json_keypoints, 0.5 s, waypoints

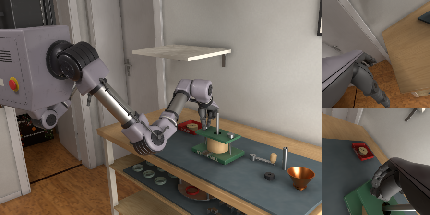R 551 -393 125, 0 1 -100, 97 23 0, 20, tips 14 29 124, 22 64 125, 5 65 125, -12 42 56, -28 39 51. L 555 282 150, 0 0 -100, -100 0 0, 96, tips 15 12 123, 26 -105 124, 5 -106 125, -16 -106 122, -40 -102 103. Base. Camera -636 -1011 641, 77 55 -30, 57 -82 -5
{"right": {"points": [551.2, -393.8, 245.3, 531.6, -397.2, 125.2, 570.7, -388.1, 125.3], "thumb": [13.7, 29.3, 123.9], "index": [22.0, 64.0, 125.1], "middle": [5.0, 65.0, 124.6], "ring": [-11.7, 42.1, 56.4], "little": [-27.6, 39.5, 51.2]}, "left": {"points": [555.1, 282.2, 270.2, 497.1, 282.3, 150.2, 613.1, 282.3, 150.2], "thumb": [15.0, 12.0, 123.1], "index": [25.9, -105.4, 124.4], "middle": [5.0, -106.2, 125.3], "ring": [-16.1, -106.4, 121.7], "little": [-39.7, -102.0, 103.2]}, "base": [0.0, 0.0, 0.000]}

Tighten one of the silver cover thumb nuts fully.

{"right": {"points": [552.6, -394.6, 246.1, 539.7, -392.1, 126.1, 564.9, -397.0, 126.1], "thumb": [19.7, 60.2, 110.9], "index": [21.0, 47.4, 119.0], "middle": [5.0, 50.1, 118.7], "ring": [-11.6, 42.5, 56.0], "little": [-27.3, 39.3, 51.2]}, "left": {"points": [555.6, 281.4, 270.2, 497.5, 281.4, 150.2, 613.5, 281.5, 150.2]}, "base": [0.0, -0.3, 0.000]}
